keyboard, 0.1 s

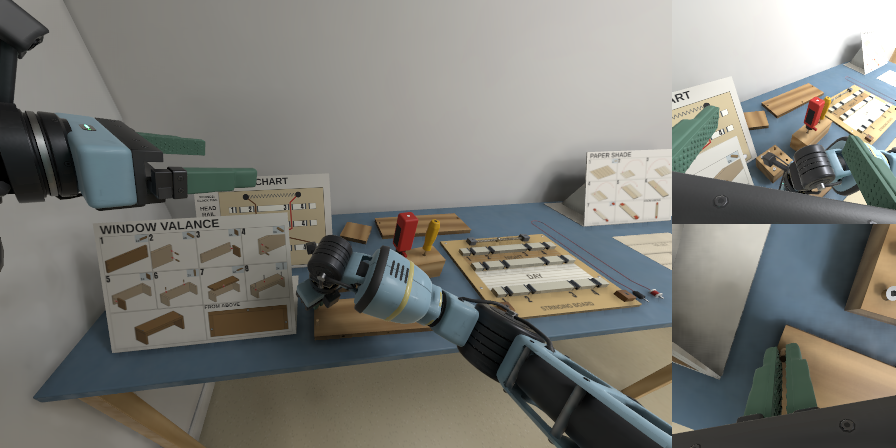R -47 497 359, -18 96 23, 78 -1 62, 6. L -147 94 272, 59 29 75, 76 10 -64, 110. Base. Camera 544, 0 57 82, 100 0 0

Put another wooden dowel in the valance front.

R> f1 x6
